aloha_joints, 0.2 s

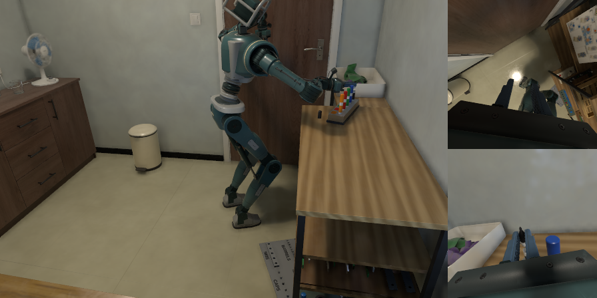R joints 49 55 -74 114 -27 -67 -83, 579 -268 944, 98 -18 -6, -18 -98 -1, 12. L joints 68 89 -35 126 -75 113 60, 301 381 1067, 8 3 -100, 34 -94 0, 36. Torso joints 354. Base. Camera -571 -1809 1486, 22 86 -45, 96 -27 -5
[1.182, 1.553, -0.618, 2.200, -1.301, 1.976, 1.040, 0.33, 0.849, 0.954, -1.283, 1.984, -0.479, -1.177, -1.455, 0.11, 0.354, 0.000, 0.000, 0.000]

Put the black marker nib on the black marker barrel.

[1.182, 1.553, -0.618, 2.199, -1.301, 1.977, 1.040, 0.33, 0.842, 0.950, -1.286, 1.976, -0.490, -1.175, -1.447, 0.00, 0.353, 0.000, 0.000, 0.000]
